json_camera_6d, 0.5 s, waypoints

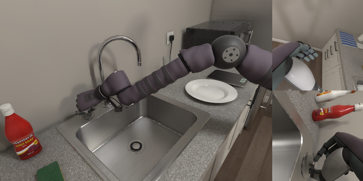R -230 99 740, -35 42 84, -85 23 -47, 6, tips 15 26 139, 15 56 140, 7 38 66, -9 37 57, -23 35 52. L 433 71 -66, -51 27 82, 43 -74 52, 114, tips 15 24 137, 21 -109 141, 4 -109 141, -13 -110 136, -28 -111 118. Camera 1406, -6 -87 -50
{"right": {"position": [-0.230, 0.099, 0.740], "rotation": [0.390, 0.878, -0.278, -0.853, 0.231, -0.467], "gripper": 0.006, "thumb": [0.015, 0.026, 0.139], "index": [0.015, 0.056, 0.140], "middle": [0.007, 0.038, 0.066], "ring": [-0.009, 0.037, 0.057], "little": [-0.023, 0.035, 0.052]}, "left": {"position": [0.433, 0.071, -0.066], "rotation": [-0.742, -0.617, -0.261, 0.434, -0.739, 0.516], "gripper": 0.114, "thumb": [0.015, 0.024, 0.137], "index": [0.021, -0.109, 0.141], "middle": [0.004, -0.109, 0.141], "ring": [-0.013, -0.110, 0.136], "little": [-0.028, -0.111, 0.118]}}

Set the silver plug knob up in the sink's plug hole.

{"right": {"position": [-0.096, 0.126, 0.729], "rotation": [0.636, 0.743, -0.208, -0.655, 0.377, -0.655], "gripper": 0.000, "thumb": [0.016, 0.036, 0.137], "index": [0.016, 0.046, 0.136], "middle": [0.007, 0.037, 0.066], "ring": [-0.009, 0.036, 0.057], "little": [-0.023, 0.035, 0.052]}, "left": {"position": [0.433, 0.071, -0.066], "rotation": [-0.741, -0.618, -0.262, 0.434, -0.739, 0.516], "gripper": 0.114, "thumb": [0.015, 0.024, 0.137], "index": [0.021, -0.109, 0.141], "middle": [0.004, -0.109, 0.141], "ring": [-0.013, -0.110, 0.136], "little": [-0.028, -0.111, 0.118]}}
